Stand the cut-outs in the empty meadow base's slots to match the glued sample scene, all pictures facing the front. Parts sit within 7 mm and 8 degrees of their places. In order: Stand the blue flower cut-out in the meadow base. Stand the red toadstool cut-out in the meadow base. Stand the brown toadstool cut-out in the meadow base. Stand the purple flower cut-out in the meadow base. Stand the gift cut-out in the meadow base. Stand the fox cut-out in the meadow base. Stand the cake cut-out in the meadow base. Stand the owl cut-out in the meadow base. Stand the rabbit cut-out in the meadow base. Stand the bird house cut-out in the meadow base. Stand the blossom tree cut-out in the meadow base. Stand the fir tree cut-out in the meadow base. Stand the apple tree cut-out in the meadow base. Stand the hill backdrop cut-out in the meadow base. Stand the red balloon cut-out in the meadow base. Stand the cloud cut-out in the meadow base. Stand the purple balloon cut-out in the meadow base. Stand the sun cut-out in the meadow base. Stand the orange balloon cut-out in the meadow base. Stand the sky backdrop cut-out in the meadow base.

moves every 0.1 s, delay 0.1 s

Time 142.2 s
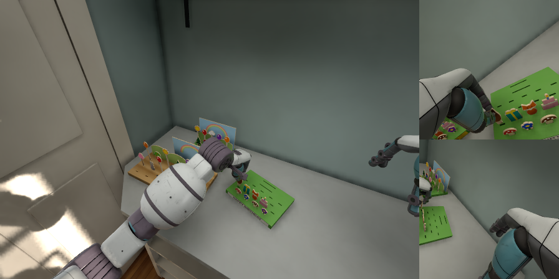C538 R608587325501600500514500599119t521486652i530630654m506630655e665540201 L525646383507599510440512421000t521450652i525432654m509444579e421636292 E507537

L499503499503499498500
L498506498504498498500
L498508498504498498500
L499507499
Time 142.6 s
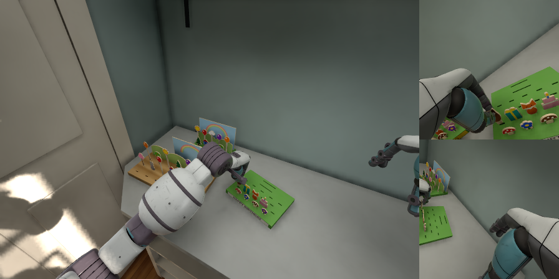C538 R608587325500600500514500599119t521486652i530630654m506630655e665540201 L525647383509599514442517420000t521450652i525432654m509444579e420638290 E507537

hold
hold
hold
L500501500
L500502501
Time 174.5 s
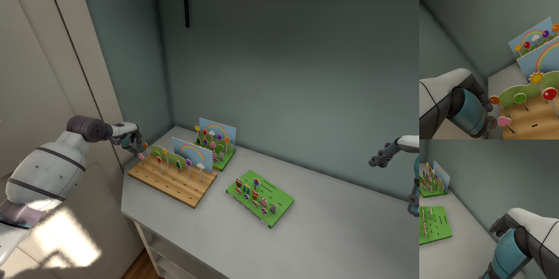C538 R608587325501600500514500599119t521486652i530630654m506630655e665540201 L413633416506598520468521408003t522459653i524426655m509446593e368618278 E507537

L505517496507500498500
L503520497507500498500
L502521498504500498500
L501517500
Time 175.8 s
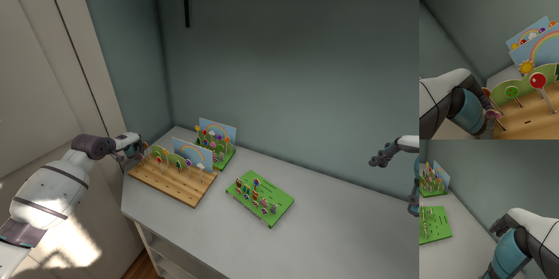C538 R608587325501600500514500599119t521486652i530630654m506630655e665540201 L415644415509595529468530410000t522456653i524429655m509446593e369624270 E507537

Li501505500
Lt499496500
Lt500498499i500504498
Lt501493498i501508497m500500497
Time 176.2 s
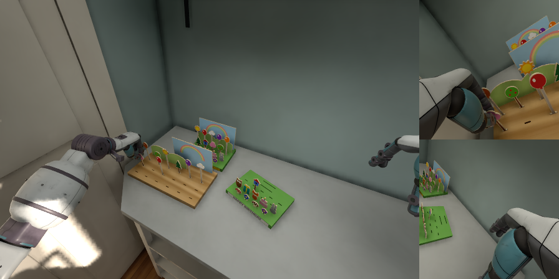C538 R608587325501600500514500599119t521486652i530630654m506630655e665540201 L415644415509595529468530410000t521453654i525433656m509446593e369624270 E507537

Lt502489496i502512495m500501496
L500499500
L500492500t501488496i502512496m500500496
L500482500m500500496
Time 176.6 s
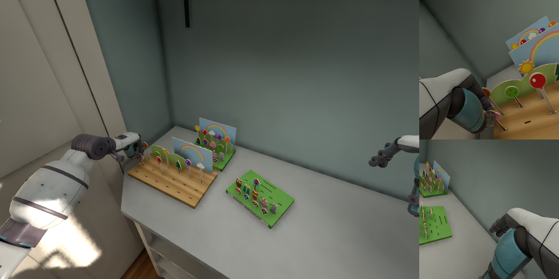C538 R608587325501600500514500599119t521486652i530630654m506630655e665540201 L415643415509595529468530410000t522452653i525434655m509446589e369624270 E507537

L501471500m500500496
L503464500500501500500m500500496
L508456498499502501500
L514451495498503501500m500500496
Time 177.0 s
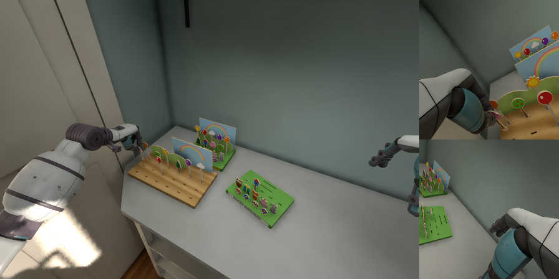C538 R608587325501600500514500599119t521486652i530630654m506630655e665540201 L416631415509595529468530410000t521452653i525435655m509446584e367621273 E507537

L525451492498503501500
L535457489498503500500m500499497
L544466486498504500500
L549474484498504501500e516501519
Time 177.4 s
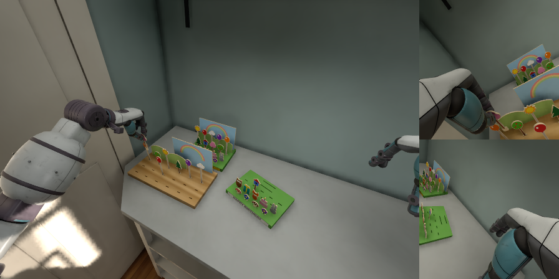C538 R608587325501600500514500599119t521486652i530630654m506630655e665539201 L427612411509596526464528411000t521452653i525435655m509445580e367616281 E507537

L552484482498503501500t502489496m500499499
L554490482498503500500
L555495482498504500500
L555499482497504501500
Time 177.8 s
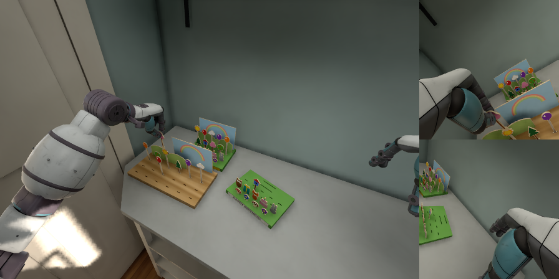C538 R608587325501600500514500599119t521486652i530630654m506630655e665539201 L449605403510597523459525412000t521453653i525435655m509444579e375617287 E507537

L555502482498504501500
L555503482498503501500
L555503481498503500500
L555502481498503500500
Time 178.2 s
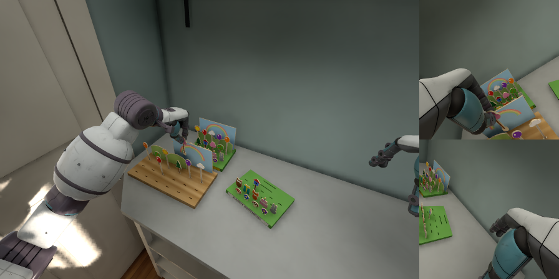C538 R608587325501600500514500599119t521486652i530630654m506630655e665539201 L472606395509598520455522414000t522453653i525435655m509444579e386620294 E507537

L555504481498504501500
L555504482498504501500
L555503482498503501500
L555504481498503500500
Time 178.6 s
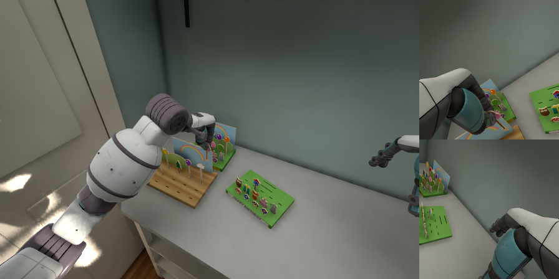C538 R608587325501600500514500599119t521486652i530630654m506630655e665539201 L492607388509598517451519415000t522453653i525435655m509444579e399623299 E507537

L555503481499504500500
L554504482499504501500
L555505482498503501500
L555508482498503501500
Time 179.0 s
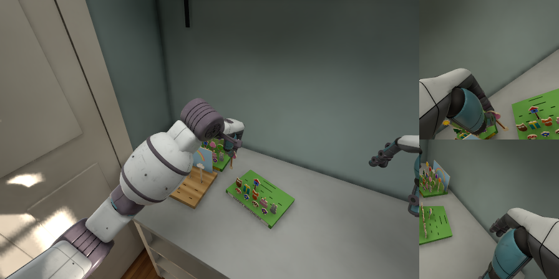C538 R608587325501600500514500599119t521486652i530630654m506630655e665539201 L518609379508599514446516418000t522453653i525435655m509444579e415625304 E507537

L553515482499503501500
L549522483499504501500
L542531485e517503498
L533538488499503500500e503500500
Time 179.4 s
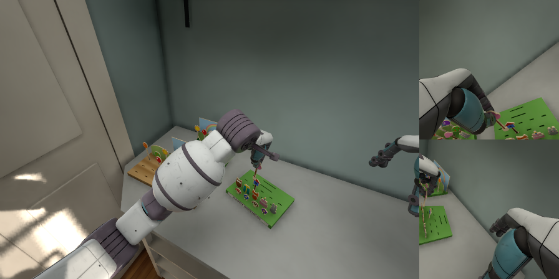C538 R608587325501600500514500599119t521486652i530630654m506630655e665539201 L540617372507599511442513420000t522453653i525435655m509444579e431627305 E507537

L521540493e498504495
L511538497
L504528499
L501521499
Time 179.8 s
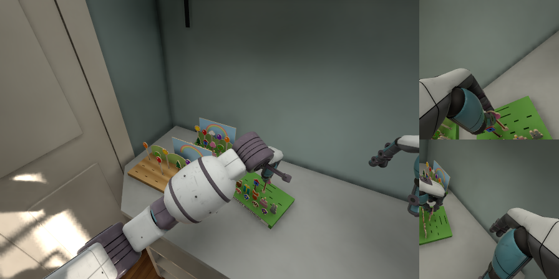C538 R608587325501600500514500599119t521486652i530630654m506630655e665540200 L548631369507599511440512421000t522453653i525435655m509444579e433629303 E507537

L500510499
hold
hold
hold
L499502500501500499500
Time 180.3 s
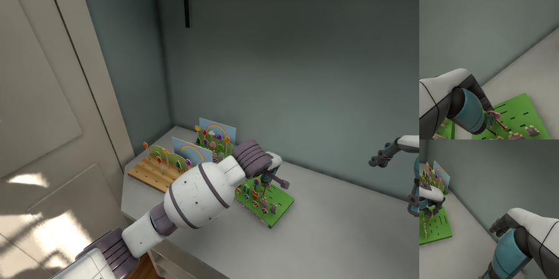C538 R608587325501600500514500599119t521486652i530630654m506630655e665540201 L548636369507599511440513421000t522453653i525435655m509444579e432631301 E507537

L499504500503499498500
L499506499505499498500
L499506498505499497500
L499508498504499498500
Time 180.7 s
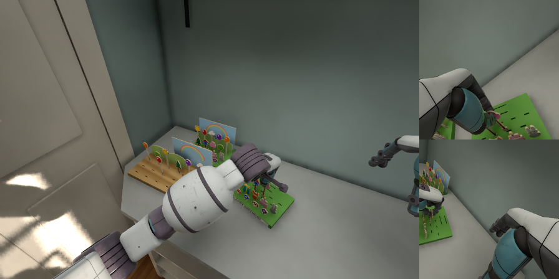C538 R608587325500600500514500599119t521486652i530630654m506630655e665540201 L548638369509599515441517421000t522453653i525435655m509444579e430633299 E507537

L500508500
L500505500501500500500
hold
hold
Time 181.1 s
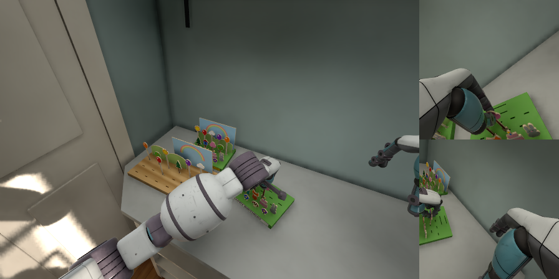C538 R608587325501600500514500599119t521486652i530630654m506630655e665540201 L548640369511598518442521421000t522453653i525435655m509444579e429635296 E507537

hold
L500501500
L500501499
L500501499
L500501500t503488496i502510496
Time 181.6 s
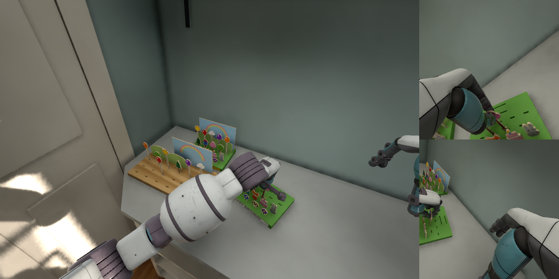C538 R608587325501600500514500599119t521486652i530630654m506630655e665540201 L548641368511598518442521421000t522453653i525435655m509444579e429635295 E507537

L501502501
L501503501
L501503501
L500504500500501499500
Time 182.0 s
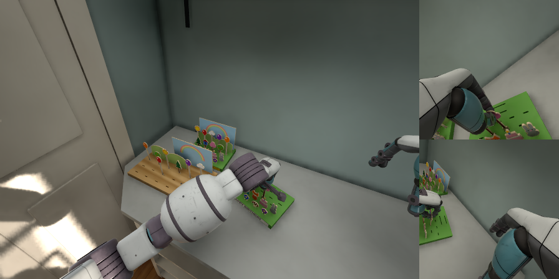C538 R608587325501600500514500599119t521486652i530630654m506630655e665540201 L548642369511598518442521421000t522452653i526435655m509444579e429635295 E507537

L500505500
L500506500
L501505500
L501504500
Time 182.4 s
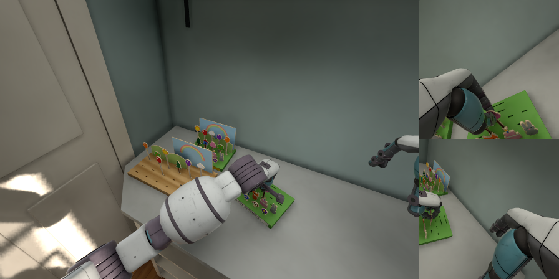C538 R608587325501600500514500599119t521486652i530630654m506630655e665540201 L548644369512598518441522422000t522452653i526435655m509444579e428636294 E507537

L500503500
hold
hold
hold
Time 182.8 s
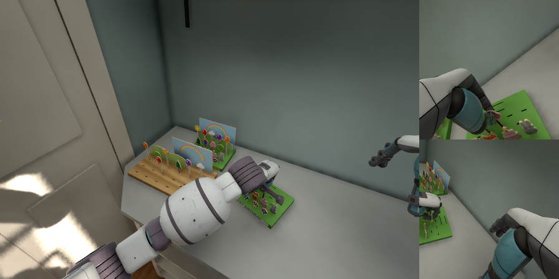C538 R608587325501600500514500599119t521486652i530630654m506630655e665540201 L548645369512598518441522422000t522452652i526434655m509444579e428636294 E507537

hold
Lt502491497i501509497
Lt501497499i500503499
Lt500501500i500499500
hold
Lt500501500i500499500
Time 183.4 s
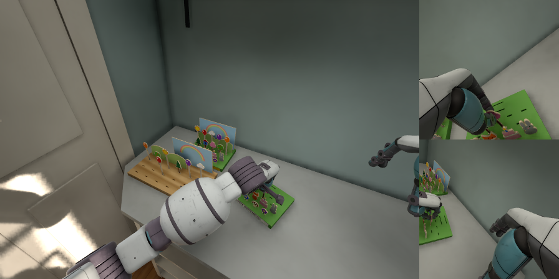C538 R608587325501600500514500599119t521486652i530630654m506630655e665540201 L548645369512598518441522422000t522453653i525433655m509444579e428636294 E507537

hold
Lt500503500i500498500
Lt501505500i500496500
hold
Lt500502500i499495500m500501506
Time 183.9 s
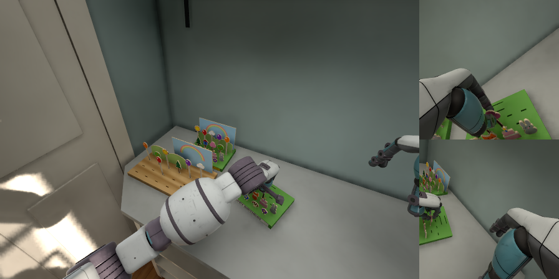C538 R608587325501600500514500599119t521486652i530630654m506630655e665540201 L548645369512598518441522422000t522456653i525431655m509444579e428636294 E507537

Lm500502509
Lm500501509
Lm500499505
Lm500500503
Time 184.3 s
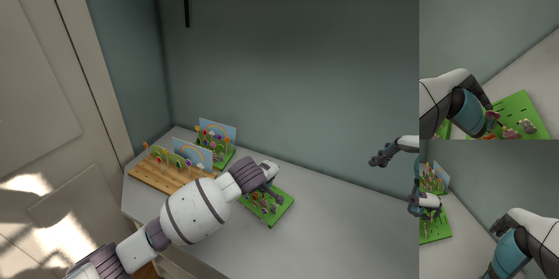C538 R608587325501600500514500599119t521486652i530630654m506630655e665540201 L548645369512598518441522422002t522458653i524426655m509446587e428636294 E507537

L500499500m500500503
L500494500t499500501i499499500m500500504
L499487500m500500503
L494481502499500501500
